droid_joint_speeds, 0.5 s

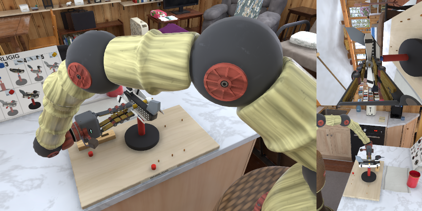R joints -32 57 33 57 -65 105 60, 624 86 198, 6 -100 -1, 1 1 -100, 21. Torso joints 416. Base. Camera 31 328 692, 67 -43 -60, -55 -84 -2

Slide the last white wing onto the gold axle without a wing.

[0.00, 0.00, 0.00, 0.00, 0.00, 0.00, 0.00, 0.70, 0.000, 0.000, 0.000, 0.000]
